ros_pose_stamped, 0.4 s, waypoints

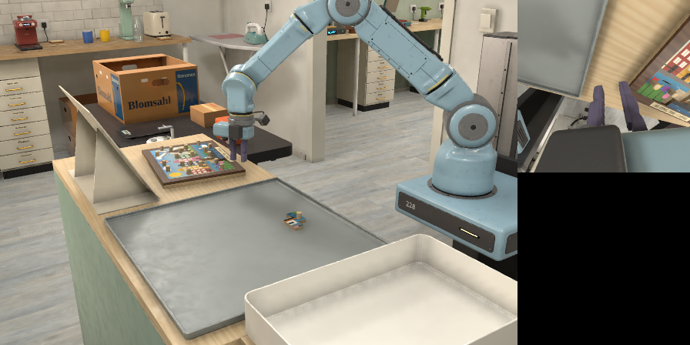R 499 -358 943, 5 3 -100, 54 -84 0, 21. Base. Camera 1133 840 1417, -46 -81 -36, -86 50 -2
pose: {position: {x: 0.4989, y: -0.3582, z: 0.9431}, orientation: {x: -0.960, y: -0.279, z: -0.026, w: 0.007}}
gripper: {position: 0.0206}
base: {forward: 0.0000, left: 0.0000, turn_left: 0.000}

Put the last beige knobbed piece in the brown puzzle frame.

pose: {position: {x: 0.4998, y: -0.2011, z: 0.9435}, orientation: {x: -0.981, y: -0.196, z: 0.003, w: -0.002}}
